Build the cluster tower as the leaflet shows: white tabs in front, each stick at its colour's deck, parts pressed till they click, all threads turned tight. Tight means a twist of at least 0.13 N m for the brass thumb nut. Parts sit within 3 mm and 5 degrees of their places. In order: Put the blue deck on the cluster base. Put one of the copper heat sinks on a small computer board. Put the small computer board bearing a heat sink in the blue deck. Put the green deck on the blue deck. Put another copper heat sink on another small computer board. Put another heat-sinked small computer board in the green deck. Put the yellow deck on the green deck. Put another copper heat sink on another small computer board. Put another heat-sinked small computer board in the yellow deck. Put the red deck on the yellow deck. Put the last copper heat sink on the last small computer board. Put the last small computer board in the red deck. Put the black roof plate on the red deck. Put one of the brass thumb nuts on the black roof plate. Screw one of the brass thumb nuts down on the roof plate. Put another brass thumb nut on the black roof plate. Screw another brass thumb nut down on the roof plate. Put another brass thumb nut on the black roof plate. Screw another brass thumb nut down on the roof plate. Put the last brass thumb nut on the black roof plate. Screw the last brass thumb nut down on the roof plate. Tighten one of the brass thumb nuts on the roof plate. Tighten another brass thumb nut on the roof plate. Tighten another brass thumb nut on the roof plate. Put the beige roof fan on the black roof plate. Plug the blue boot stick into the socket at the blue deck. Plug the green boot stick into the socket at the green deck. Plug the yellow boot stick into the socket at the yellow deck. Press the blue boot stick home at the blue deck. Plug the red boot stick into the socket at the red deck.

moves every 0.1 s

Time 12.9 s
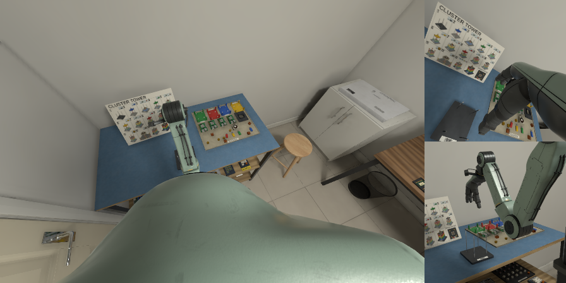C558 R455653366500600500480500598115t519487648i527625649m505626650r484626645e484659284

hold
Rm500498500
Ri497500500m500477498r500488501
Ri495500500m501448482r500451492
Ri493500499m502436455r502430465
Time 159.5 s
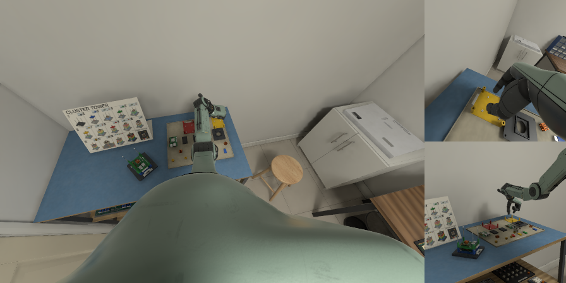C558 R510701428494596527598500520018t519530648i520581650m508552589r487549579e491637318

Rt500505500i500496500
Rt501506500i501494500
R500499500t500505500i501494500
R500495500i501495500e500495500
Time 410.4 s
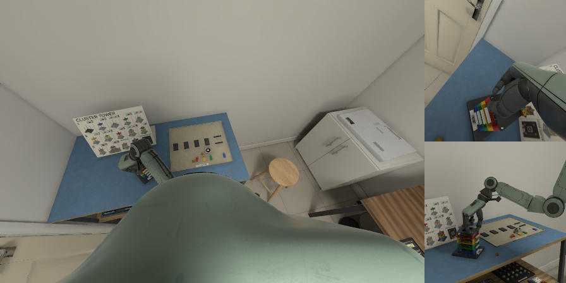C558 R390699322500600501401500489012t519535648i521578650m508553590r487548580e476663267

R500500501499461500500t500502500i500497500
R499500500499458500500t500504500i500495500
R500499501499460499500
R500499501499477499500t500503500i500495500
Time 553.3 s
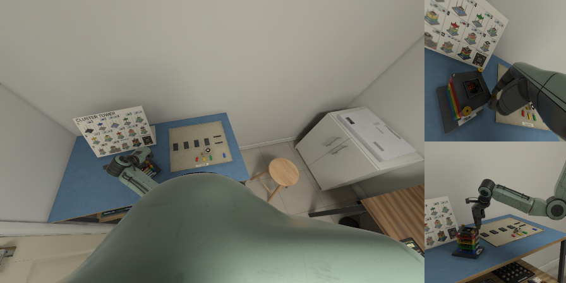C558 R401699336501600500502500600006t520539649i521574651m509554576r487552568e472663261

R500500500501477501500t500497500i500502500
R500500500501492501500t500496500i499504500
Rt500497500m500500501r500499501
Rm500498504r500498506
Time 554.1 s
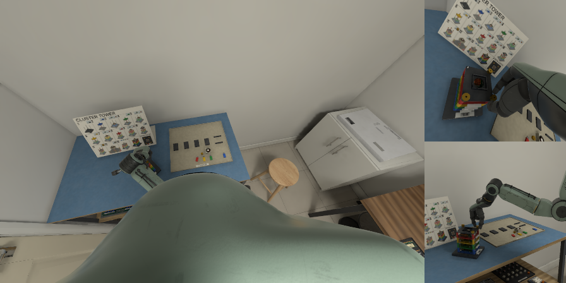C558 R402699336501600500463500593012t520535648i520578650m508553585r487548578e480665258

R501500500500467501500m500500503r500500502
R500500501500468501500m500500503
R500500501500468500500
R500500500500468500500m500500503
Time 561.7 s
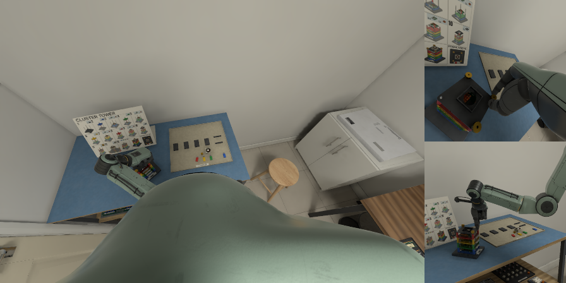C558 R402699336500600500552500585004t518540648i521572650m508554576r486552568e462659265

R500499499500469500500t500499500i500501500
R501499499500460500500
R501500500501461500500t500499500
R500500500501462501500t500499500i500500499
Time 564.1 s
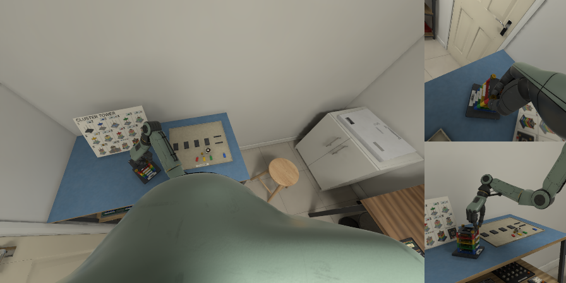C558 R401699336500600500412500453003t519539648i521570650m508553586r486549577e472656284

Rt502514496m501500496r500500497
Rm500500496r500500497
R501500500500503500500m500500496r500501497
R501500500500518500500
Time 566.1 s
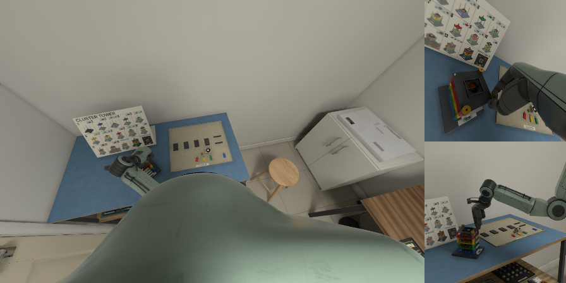C558 R402699336499600500512500599004t520540648i521571650m508554575r486552568e474664260

R499499499500539499500
R499500500500541499500
R499499500500526499500t501507498i501492497
R499499500500493499500t500501500i500499500
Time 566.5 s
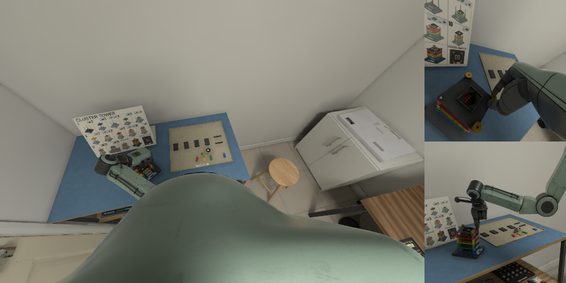C558 R402699336500600501552500585004t519540648i521571650m508554575r486552568e462659265

R500499499499467499500t501500500i500501500
R501499499500460500500t501499500
R501500500500461501500i500500499
R499500500500462500500t500499500
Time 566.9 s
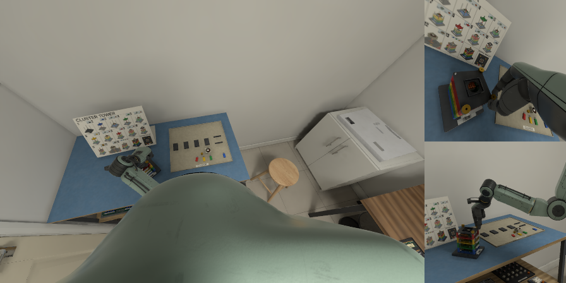C558 R402699336500600500496500600007t520538648i521574650m508554575r486552568e474664260

R499500500500464500500t500496500i500503500
R500500500500466501500
R501500500500467501500t500498500
R501500500500467501500i499502500m500499506r500498505
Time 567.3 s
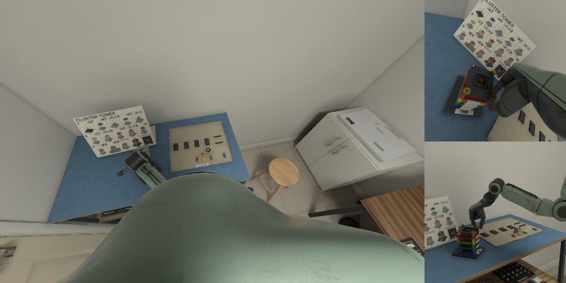C558 R402699336501600500447501585011t520535648i521576650m508554576r486552568e482666258

R500500500500468501500m500500505r500497507
R500500500500469501500m500497506r500497508
R500501501500468500500m500499507r500499506
R500500501500468500500m500501505r500500504
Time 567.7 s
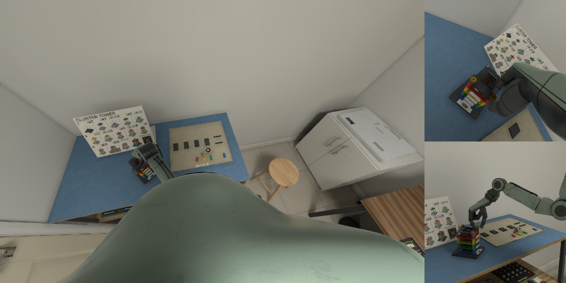C558 R402699336501600501414500550011t520535648i520578650m508552585r486548577e484666261

R500500500499468500500m500501505r500500503
R500500500499466500500
R499500500499463500500m499500502
R498500497499461500500t500501500i501498500m499500502
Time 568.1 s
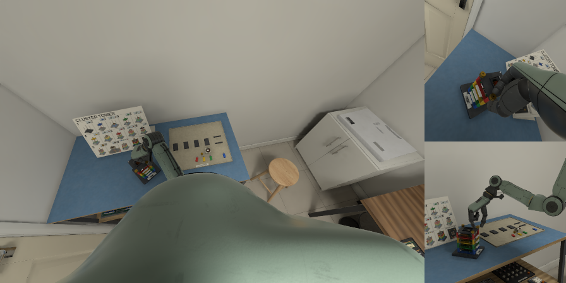C558 R401699336500600501400500499011t520535648i520577650m508552588r486548579e479663270

R499500499499460500500t500504500i501495500
R500500500499458499500
R501500501499470499500t500504500i500495500
Rt499499500i500495500
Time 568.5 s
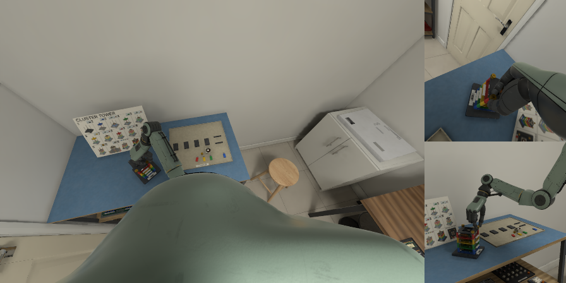C558 R402699336500600501412500452005t520539649i521573651m508552589r486548579e472657283

R500500500499511500500t500501500i500497499
R500501499499530500500t500507498i501492497m500500498r500500498
R501501499500540500500t501513496i502488495m501500496r500500496
R501500500500541500500t502514496i502487496
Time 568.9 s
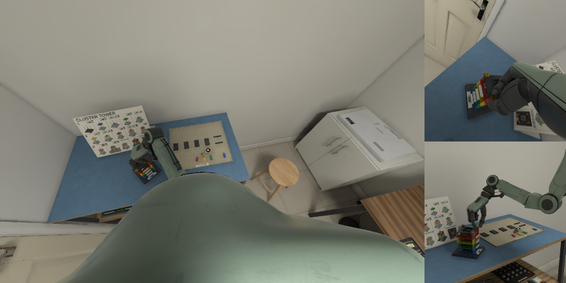C558 R401699336500600500400500494003t518540648i521571650m508553587r486548577e477661276

R501500500500539500500i502487496m500500496r500500496
R500500500500537500500t503512497m500500496r500500497
R500500499501535500500m500500496r500501497
R501500499501534500500m500500496r500501497
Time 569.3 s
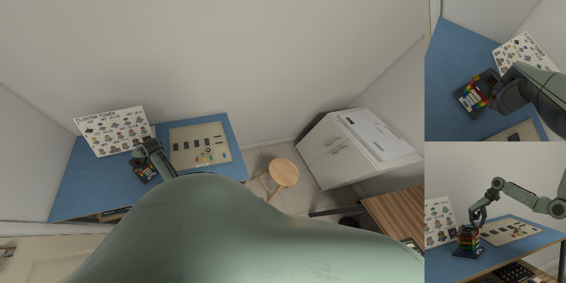C558 R402699336500600500412500547003t519540648i521571650m508553582r486549573e483665264

R501500500501533500500
R500500500501533500500m500500496r500501497
R500500499500533500500
R500500499500532500500
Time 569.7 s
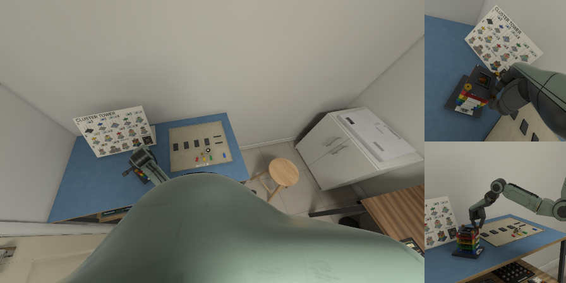C558 R402699336500600499445500583003t519540648i521571650m508553578r486550569e483666258

R500500499501533500500m500501498r500501498
R500500499501533499500
R500500499500534499500
R499500500500536500500
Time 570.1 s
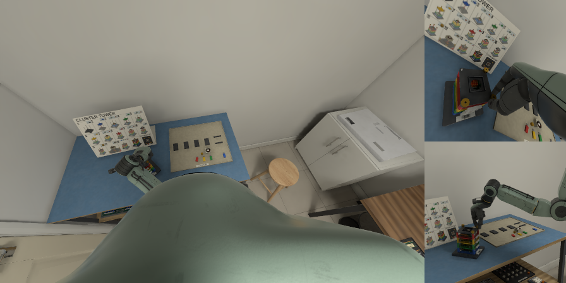C558 R402699336499600500492500600003t519540648i521571650m508554576r486551568e478665258

R499500500500537500500
R499499499500539499500
R499500500499541499500
R499500500500537499500t502509498i502490497
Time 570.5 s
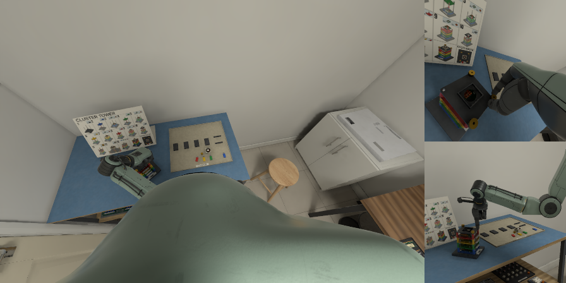C558 R402699336499600500548500588004t519540648i521571650m508554576r486551568e465661264

R499499500500507499500t501503499i501497499
R499499500500474499500t501500500i500501500
R501499499500461500500t501499500
R501499499500461500500t500499500
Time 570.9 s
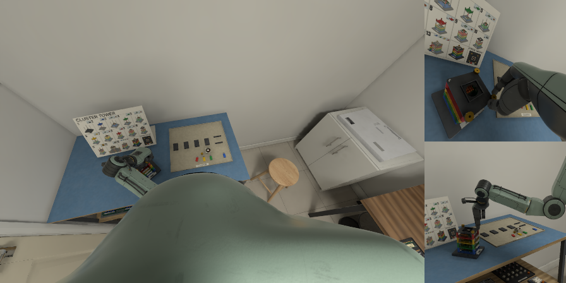C558 R402699336500600500516500599006t520539648i521574651m508554576r486551568e469662262

R500500500500462500500i500500499
R499500500500463501500t499497500i499502500
R500500500500465501500t500497500i499503500
R501500500501467501500
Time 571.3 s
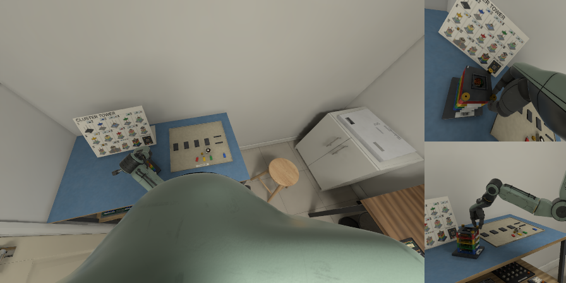C558 R402699336501600500462501593010t519536648i521576650m508554576r486551568e480665258

R501500500501468501500
R500500500500468501500
R499500500499469501500i500501500m500499503r500499503
R500500501499469500500m500500505r500499506
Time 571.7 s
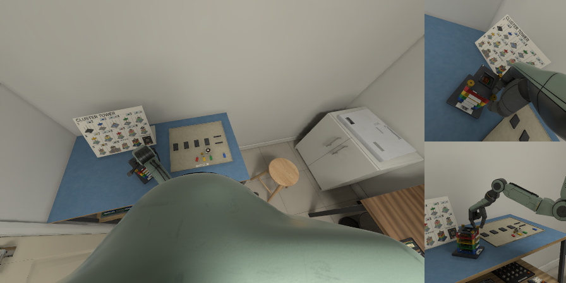C558 R402699336500600500424500564011t519536648i521577650m508553578r486550569e484666259

R500500501500468500500m500497507r500499506
R500500500500468500500m500499508r500499506
R501500500499467500500r500499505
R500500500499465500500m499501504
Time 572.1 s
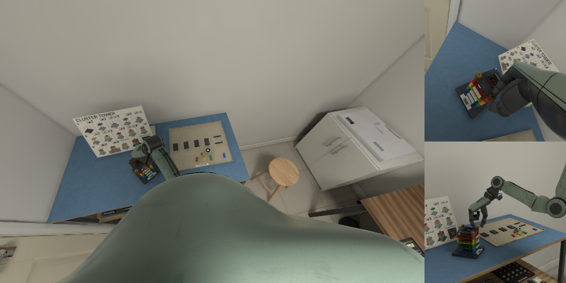C558 R402699336500600501402500520010t519535648i521577650m508552586r486549577e481664266

R498500498499462500500t500499500i500499500m499501504r500499503
R499500499499460500500t500503500i500496500
R500500500499459500500t500504500i500495500
R501500501499464499500i501495500
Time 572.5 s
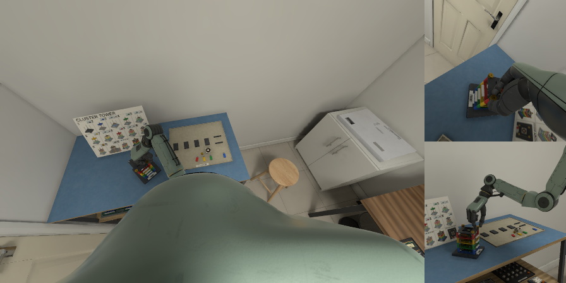C558 R402699336499600501408500461006t519538648i521573650m508552590r486548579e475659280

R501500501499481499500t500499500i501494500
R500500500499502499500t500500499i500498499
R500501499500523499500t501505499i501493498m500500498r500500499
R501501499500537500500t501511497i502489496m501500496r500500496
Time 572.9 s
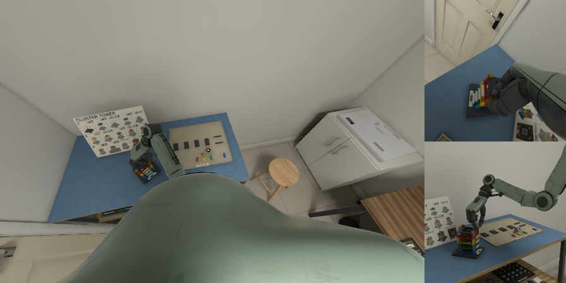C558 R402699336500600500404500473005t519538648i522571650m508553589r486548579e474658281

R502500500500541500500t501514497i502487496
R501500500500539500500t502513497m500500496r500500496
R500500500501538500500i502486495m500500496r500500497
R500500500501536500500m500500496r500501497
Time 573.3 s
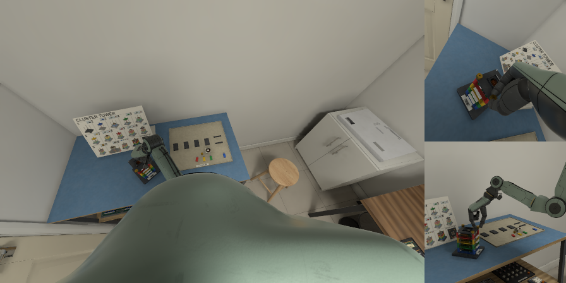C558 R402699336500600499405500531003t519540648i522571650m508553583r486548574e481664267

R501500500501534500500m500500496r500501497
R501500500501534500500
R501500500501533500500i502487496m500500496r500501497
R501500500501532500500
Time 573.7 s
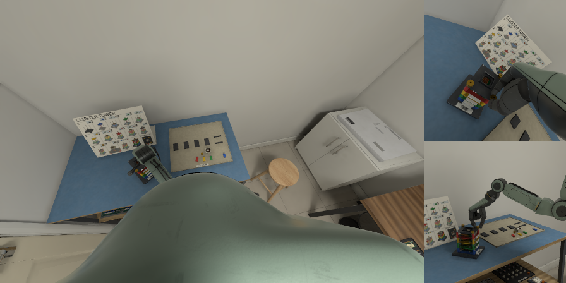C558 R402699336500600500431500573003t519540648i522571650m508553579r486550570e484666259

R500500500501532500500m500500497r500501497
R500500499500533500500t503512496m500501498r500501498
R500500500500533500500
R500500500500533499500
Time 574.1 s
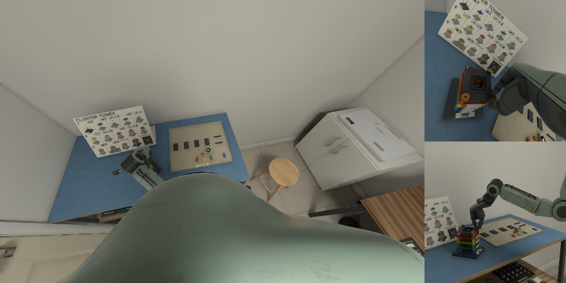C558 R402699336499600500475500597004t519540648i522571650m508554576r486551568e481665258

R500500499500534499500
R500500499500536499500
R499500500500534499500
R499500500500521499500
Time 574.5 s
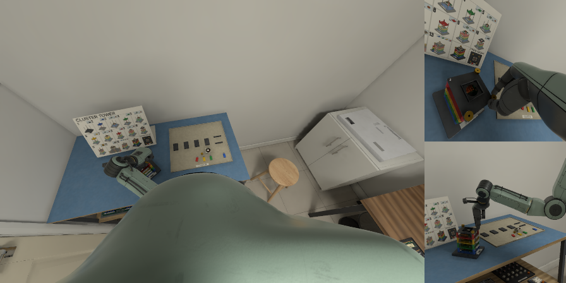C558 R402699336499600500524500597004t519540648i522571650m508554576r486551568e471663261

R500499499500508499500
Rt503510497i501489496r500501500
R500500500t502505499i500493498m500500499
R500500500500502500500t502508498i501491497
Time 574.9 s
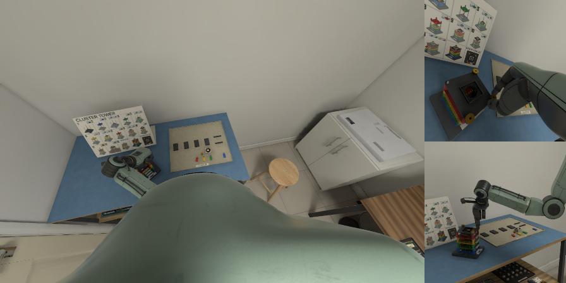C558 R402699336500600501528499596005t520539648i521571650m508554576r486552568e469662262

R500500500500517500500t501504499i501494498
R499500499499533500500i501495498m500500501
R499500500499519500500t500502499i500497499
R499500500500485499500t499500500i500499500m500500499
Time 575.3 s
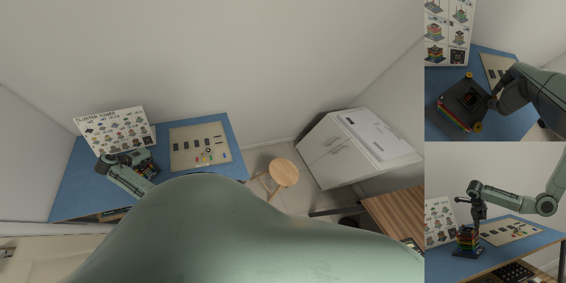C558 R402699336500600500550500587005t520539648i521572650m508554576r486552568e463659265

R501499499500464500500t500499500i500500501m500500499
R502499499500460500500t500498500i500501500
R502500500500460500500
R500501500500462501500t500498500i500501499
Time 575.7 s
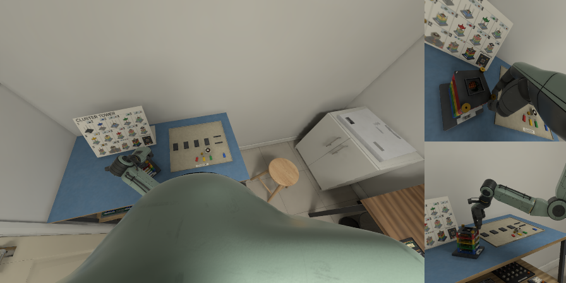C558 R401699336501600499493501600008t520537648i521574650m508554575r486552568e474664260

R499500500501464501500t500497500i499502499
R500499500501466501500t500499500
R501499500500467501500i500502500m500500502r500499501
R500499499500468501500
